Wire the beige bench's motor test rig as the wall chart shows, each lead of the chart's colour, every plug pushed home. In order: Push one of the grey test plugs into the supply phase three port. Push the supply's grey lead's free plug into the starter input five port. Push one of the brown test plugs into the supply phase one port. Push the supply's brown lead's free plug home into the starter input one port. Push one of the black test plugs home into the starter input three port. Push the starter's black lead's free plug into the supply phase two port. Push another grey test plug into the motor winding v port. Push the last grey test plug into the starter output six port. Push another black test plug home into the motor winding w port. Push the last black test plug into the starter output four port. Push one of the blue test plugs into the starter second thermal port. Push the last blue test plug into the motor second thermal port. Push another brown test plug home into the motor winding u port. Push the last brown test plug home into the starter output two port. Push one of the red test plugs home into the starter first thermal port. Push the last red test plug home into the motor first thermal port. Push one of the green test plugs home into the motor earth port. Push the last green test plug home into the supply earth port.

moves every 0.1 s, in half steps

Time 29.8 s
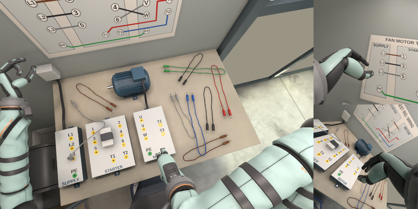C570 R511622245499600500474500596019t513524604i518555605m503555605e582563256 L402609320540516590562568461010t513477604i513445605m506464562e401649204

L561436501538506567500e499472520
L573458498529514570500
L581482497519520572500
L582508495511524573500e497472514
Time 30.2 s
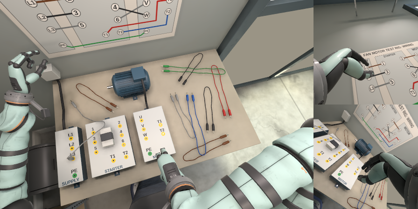C570 R511622245499600500474500596019t513524604i518555605m503555605e582563256 L418603320541520589513595472010t513477604i513445605m506464562e400642207

L576530495502524573500e499476513
L563552496491524573500e498472512
L545564494484520571500e497470510
L526576494478516567500e499472509
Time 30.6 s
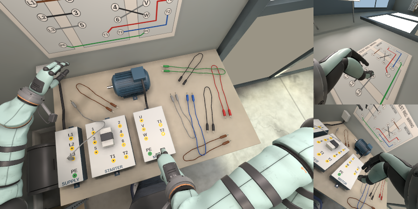C570 R511622245499600500474500596019t513524604i518555605m503555605e582563256 L430617320536549580457584468010t513477604i513445605m506464562e399636209

L506582493472512563500e501476508
L488580492469506560500e500474506
L472574490469498556500e499474507
L462564485469494551500e498474505
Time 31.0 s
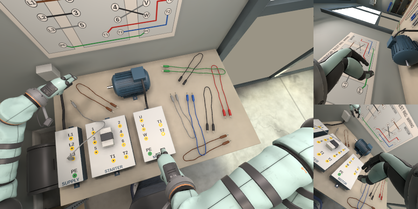C570 R511622245499600500474500596019t513524604i518555605m503555605e582563256 L425636317510576564426549453010t513477604i513445605m506464562e398631210

L455554484469492545500e500480506
L450546484471490540500e503484507
L451534486476488536500e502484506
L455524486480486530500e502486504
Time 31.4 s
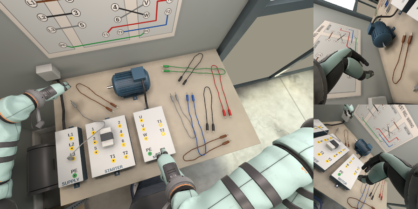C570 R511622245499600500474500596019t513524604i518555605m503555605e582563256 L413646314482586547421516440010t513477604i513445605m506464562e398627210

L462518487484488524500e502490504
L469510489489490520500e502492504
L478506489491492515500e502494504
L489500494495496509500
